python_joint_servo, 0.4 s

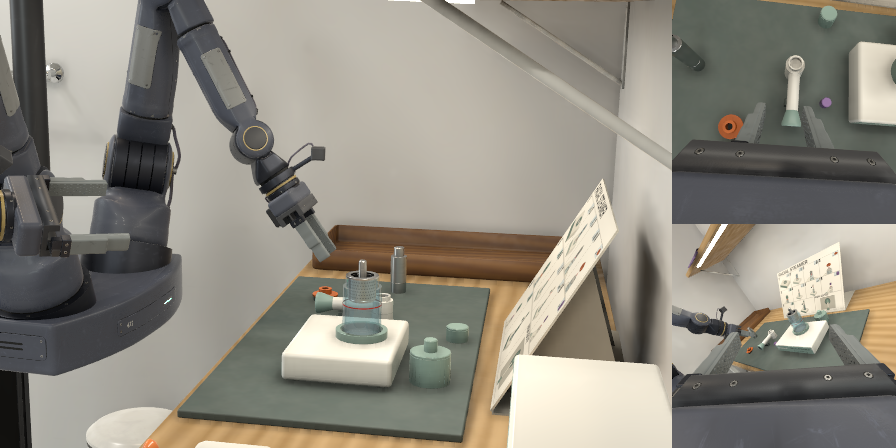R joints 79 3 1 126 59 99 52, 278 -337 1079, 73 68 -7, 60 -69 -41, 110. L joints -61 28 -54 136 44 -7 148, 423 169 929, 58 4 -81, 7 -100 1, 45. Torso joints 502. Base. Camera 896 -1514 1343, -25 94 -21, 96 26 1
right.servo_j([1.379, 0.058, 0.021, 2.205, 1.022, 1.723, 0.916])
right.gripper.move(0.110)
left.servo_j([-1.061, 0.486, -0.951, 2.382, 0.773, -0.128, 2.589])
left.gripper.move(0.045)
torso.move(0.502)
base.move(0.000, 0.000, 0.000)

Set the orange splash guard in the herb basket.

left.servo_j([-0.631, 0.421, -0.679, 2.535, 0.647, -0.472, 2.756])
